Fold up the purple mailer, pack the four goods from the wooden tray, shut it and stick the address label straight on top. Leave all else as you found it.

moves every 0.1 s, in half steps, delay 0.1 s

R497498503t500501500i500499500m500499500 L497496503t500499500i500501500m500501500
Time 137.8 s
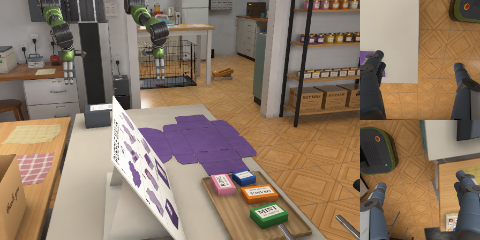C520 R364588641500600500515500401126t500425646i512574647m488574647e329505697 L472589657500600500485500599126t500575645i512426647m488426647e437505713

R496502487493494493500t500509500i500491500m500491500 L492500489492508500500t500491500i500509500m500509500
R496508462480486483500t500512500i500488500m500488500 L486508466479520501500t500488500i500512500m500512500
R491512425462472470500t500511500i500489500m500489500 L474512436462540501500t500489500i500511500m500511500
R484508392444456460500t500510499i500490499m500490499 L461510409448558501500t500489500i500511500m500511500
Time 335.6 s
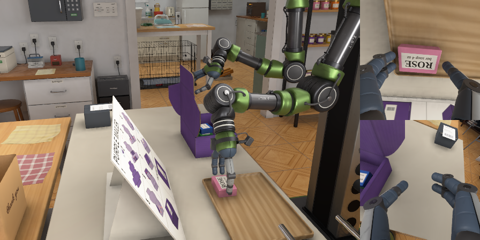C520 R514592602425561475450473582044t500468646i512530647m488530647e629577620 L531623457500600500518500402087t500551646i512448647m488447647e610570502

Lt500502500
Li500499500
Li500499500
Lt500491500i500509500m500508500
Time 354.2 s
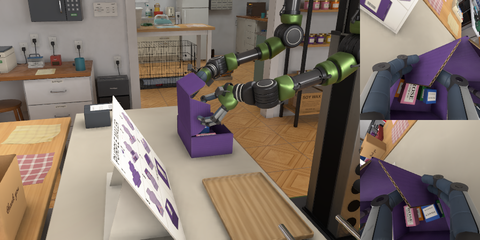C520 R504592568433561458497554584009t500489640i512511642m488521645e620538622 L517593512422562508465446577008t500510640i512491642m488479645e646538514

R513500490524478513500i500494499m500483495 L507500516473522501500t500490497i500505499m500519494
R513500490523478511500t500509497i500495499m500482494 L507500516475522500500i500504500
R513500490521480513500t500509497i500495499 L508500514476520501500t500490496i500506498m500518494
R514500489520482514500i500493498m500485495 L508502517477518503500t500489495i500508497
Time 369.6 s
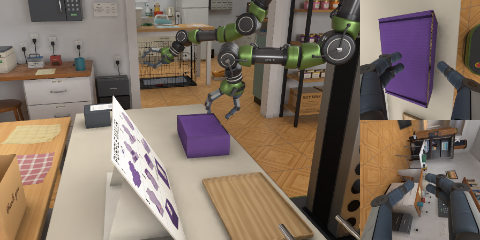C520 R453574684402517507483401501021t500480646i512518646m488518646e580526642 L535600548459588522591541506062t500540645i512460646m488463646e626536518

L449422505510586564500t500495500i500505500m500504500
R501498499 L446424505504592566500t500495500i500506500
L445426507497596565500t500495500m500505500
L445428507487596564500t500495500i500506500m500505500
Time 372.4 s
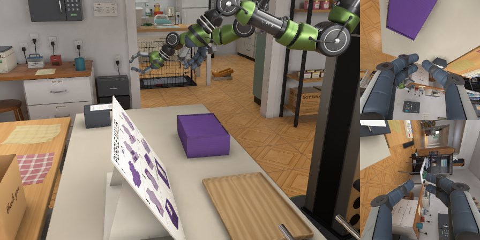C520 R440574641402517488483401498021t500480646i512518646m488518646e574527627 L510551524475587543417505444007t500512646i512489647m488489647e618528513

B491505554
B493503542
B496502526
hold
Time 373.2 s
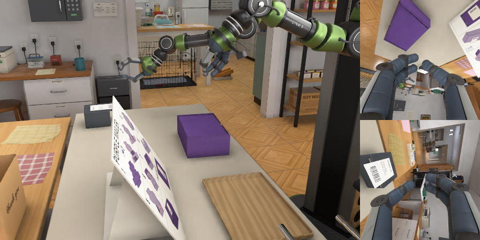C520 R435574607405517473483401495021t500480646i512518646m488518646e569526611 L522551502469587539427505432007t500512646i512489647m488489647e634528507

hold
hold
L503498500
hold
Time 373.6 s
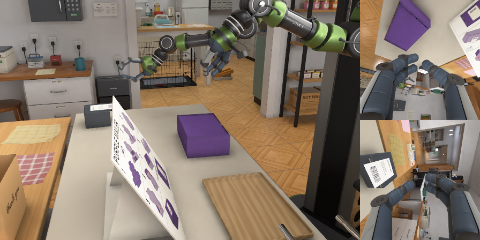C520 R436574607405517473484401495021t500480646i512518646m488518646e569526611 L523551502469587539427504432007t500512646i512489647m488489647e634528507

hold
hold
hold
R504502499 L504502499
R503512500e497512500 L504512499e497512500
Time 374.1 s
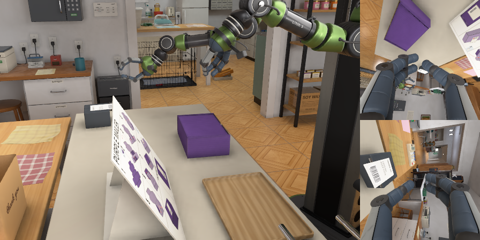C520 R435574607405517473484401495021t500480646i512518646m488518646e569526611 L523551502469587539427504432007t500512646i512489647m488489647e634528507

R503526500e497528500 L503528500e497528500
R503542500e497544500 L503544500e497544500
R503554500e494550500 L503556500e499552499
R503562500e494552500 L503562500e500554500
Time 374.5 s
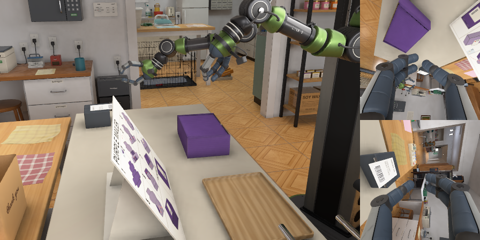C520 R436579607405517473484401495021t500480646i512518646m488518646e569530611 L523556502469587539427505432007t500512646i512489647m488489647e634532507

R503560500e494552500 L503564500e500556500
R504558499e494552500 L503560500e499554499
R504552499e496552499 L504552499e497552500
R503550500e496552499 L504550499e497552500
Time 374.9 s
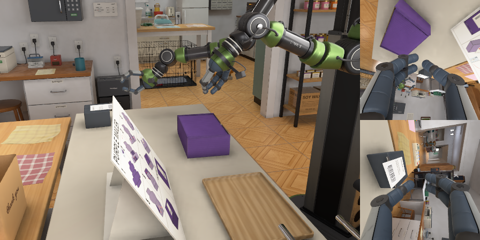C520 R436589607405517473484401495021t500480646i512518646m488518646e569539611 L523567502469587539427505432007t500512646i512489647m488489647e635541507

R503550500e497552500 L504550499e496552499
R501550499e496552499 L503552500e496552499
R501550499e497552500 L501552499e496552499
R501550499e497552500 L501552499e496552499
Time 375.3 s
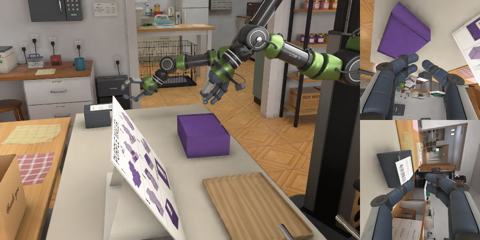C520 R436598607405517473484401495021t500480646i512518646m488518646e569548611 L523575502469587539427505432007t500512646i512489647m488489647e635550507

R503552500e497552500 L503554500e497554500
R503552500e497554500 L503552500e497554500
R503550500e497554500 L503550500e497554500
R503542500e500556500 L503544500e496552499
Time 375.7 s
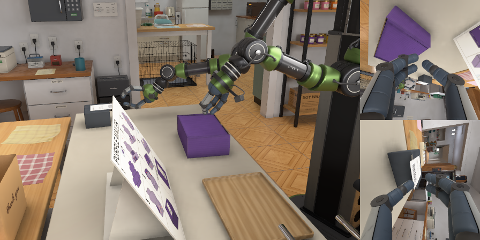C520 R435607607405517473484401495021t500480646i512518646m488518646e569557611 L523584502469587539427505432007t500512646i512489647m488489647e635559507

R503530500e501546499 L503532500e493544499
hold
hold
hold
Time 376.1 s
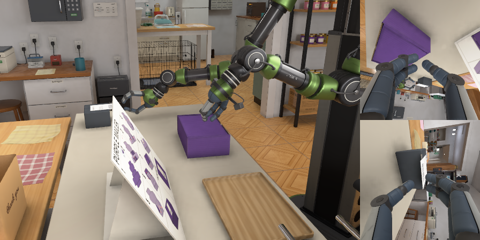C520 R435612607405517473484401495021t500480646i512518646m488518646e569565611 L523589502469587539427505432007t500512646i512489647m488489647e634567507

hold
R483500494
R463502491500502500500
R453500487
R453500487
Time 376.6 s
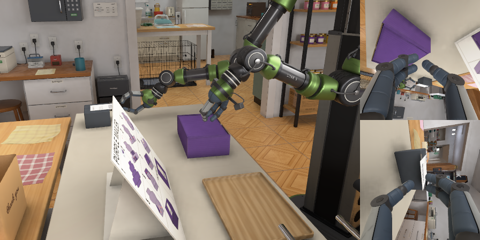C520 R433613606405517473484401495021t500480646i512518646m488518646e566563611 L523589502469587539427504432007t500512646i512489647m488489647e634567507

R459498487
R465496490
R476496493
hold
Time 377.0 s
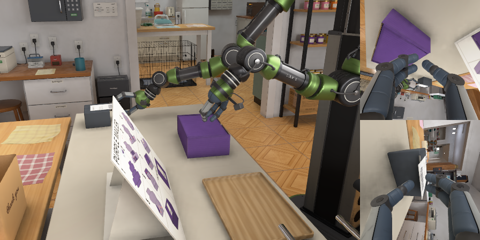C520 R425613604405517474484401496021t500480646i512518646m488518646e557557611 L523590502469587539427505432007t500512646i512489647m488489647e634567507

hold
Rt500505500i500496500m500496500
Ri500495500
Rt500505500m500495500
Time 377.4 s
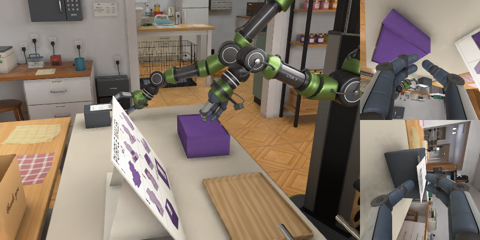C520 R423613604405517474484401495020t500481646i512518646m488518646e555555611 L523590502469587539427504432007t500512646i512489647m488488647e634567507

Rt500506500i500495500m500495500
Rt500505500i500495500m500495500
Rt500505500i500495500m500495500
Rt500506500i500495500m500495500
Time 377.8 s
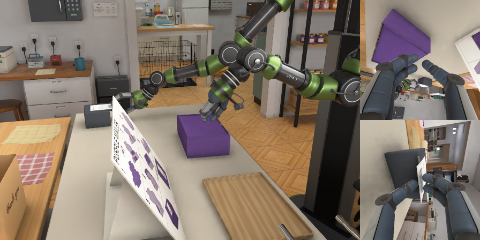C520 R423613604405517474483401495007t500488646i512512647m488512647e555555611 L523590502469587539427505432007t500512646i512489647m488489647e634567507

Rt500506500i500495500m500495500
Rt500504500i500495500m500495500
R503494500t500502498i500498499m500498499
R501490499t500506496i500495497m500495497
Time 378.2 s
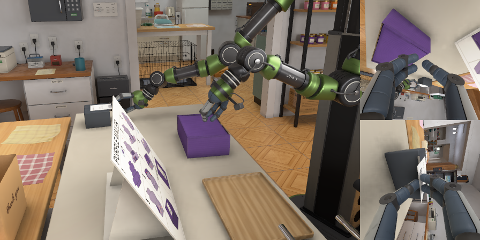C520 R424613604405517474483401495000t500492646i512508647m488508647e555555611 L523590502469587539427504432007t500512646i512489647m488489647e634567507

R503484500t500511494i500493496m500493496
R506476500
R513462501
R521448504i500493497m500493497
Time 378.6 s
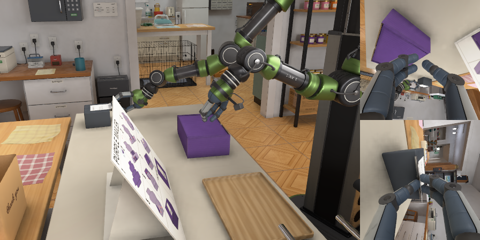C520 R423611604405517474483402495000t500493645i512507646m488507646e555556611 L522590502469587539427505432007t500512646i512489647m488489647e634567507

R534432509
R541420510
R545418512
R545422512
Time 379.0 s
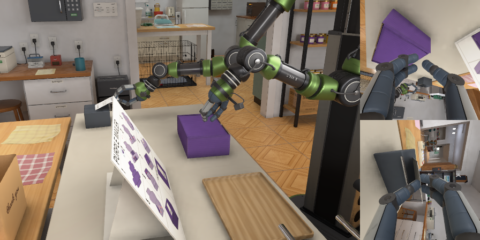C520 R427602605405518474483402495000t500494645i512507646m488507646e563561611 L523590502469587539427505432007t500512646i512489647m488489647e634567507

R534444509
hold
hold
hold
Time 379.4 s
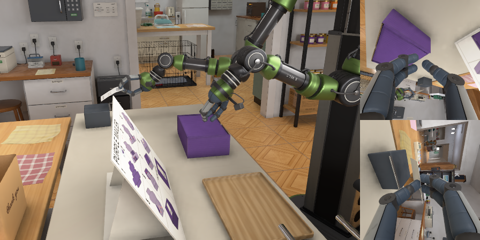C520 R433592606405518474483402495000t500494645i512507646m488507646e569565611 L523590502469587539427505432007t500512646i512489647m488489647e634567507

hold
hold
hold
R501496499
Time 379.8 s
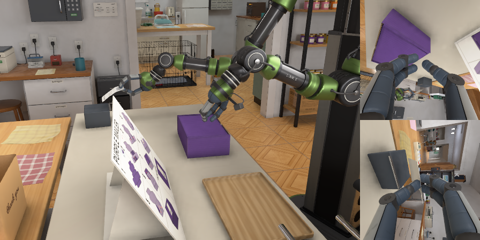C520 R433592607405517474483402495000t500494645i512507646m488507646e570565611 L523590502469587539427505432007t500512646i512489647m488489647e634567507

R501494499
hold
hold
hold
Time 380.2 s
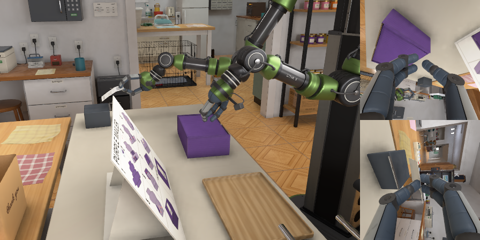C520 R433591606405517474483401495000t500494645i512507646m488507646e569565611 L523590502469587539427505432007t500512646i512489647m488489647e634567507

R548490472499502499500
R594484441497506494500
R631480419497508491500
R643474412497510491500
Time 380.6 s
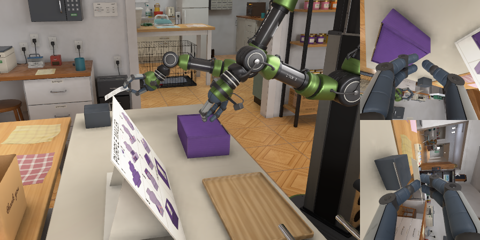C520 R441590601405519475481402497000t500494645i512507646m488507646e575568609 L522590502469587539427505432007t500512646i512489647m488489647e634567507

R645474410497510491500
R645476410497510491500
R645478410497508489500
R646480409499508487500
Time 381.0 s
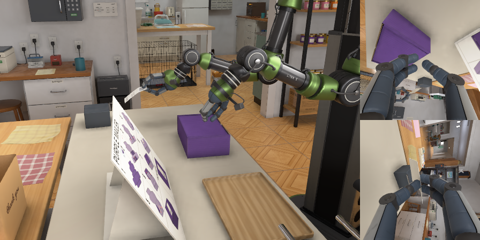C520 R464587586405524480476403499000t500494645i512507646m488507646e595574605 L523590502469587539427505432007t500512646i512489647m488489647e634567507

R646484409500506486500
R646488409502506484500
R648494410504502484500
R646496412506500486500t500508497i500492497m500492497
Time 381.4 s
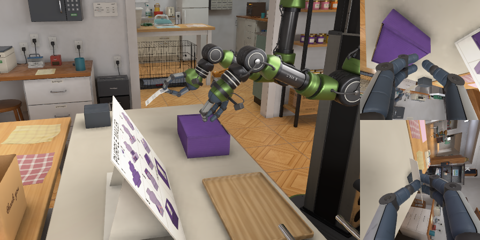C520 R488585571406532484468405500000t500494645i512507646m488507646e611576605 L523590502469587539427505432007t500512646i512489647m488489647e634567507

R646498412507498487500
R643500412507498487500 L499500507
R636506416509498489500 L481508547
R623518426507496490500 L460516593
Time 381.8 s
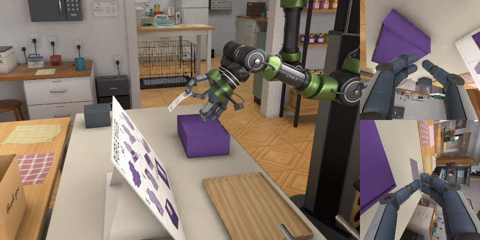C520 R511585557409539485461408496000t500494645i512507646m488507646e621576611 L522590503469587539427505432007t500512646i512489647m488489647e634567507

R591544447504498493500 L445522630
R558572471503498494500 L438526645500498500500
R538582490 L441532648
R533578499 L447536640
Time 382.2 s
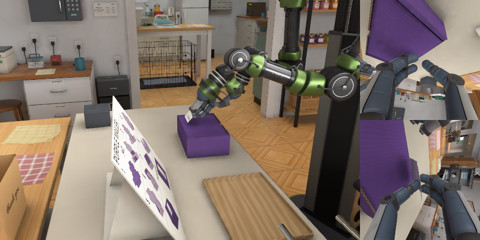C520 R525592549411543486457410493000t500494645i512507646m488507646e624575616 L513594523469587539427505432007t500512646i512489647m488488647e629564512

R531568503 L461550620
R525554503 L474560596
R518536502 L485566562500500503500
L494560534
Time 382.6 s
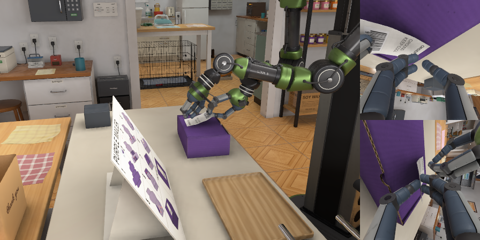C520 R530603549411544486457410493000t500494645i512507646m488507646e627574621 L507602542469587539428505431007t500512646i512489647m488488647e622560520

L499542513
L501522504
hold
Li500498503
